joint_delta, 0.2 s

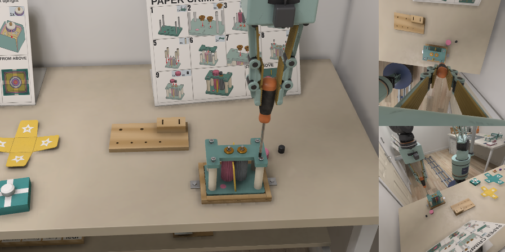R joints 57 33 83 0 64 -57, 490 -699 288, 0 0 -100, 1 -100 0, 29. Torso joints 46. Base. Camera -322 -510 869, 77 -3 -63, -5 -100 0

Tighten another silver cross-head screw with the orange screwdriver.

R499502502500497716492 B500500500
